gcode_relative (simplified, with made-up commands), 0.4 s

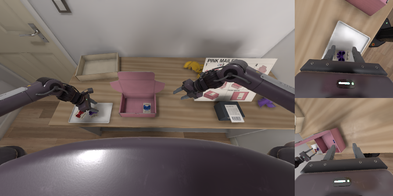R 446 -191 1022, 13 50 -86, -31 -80 -51, 55. L 413 350 922, 10 -26 -96, -93 -37 0, 55. Base. Head 0 60. Camera 122 1 1552, 50 0 -87, 0 -100 0

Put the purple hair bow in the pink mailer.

T1 G91 G1 X-0.1 Y0.3 Z0.1
T2 G91 G1 X-10.8 Y32.1 Z-14.2 A0.6 B0.1 C1.8 S54.8
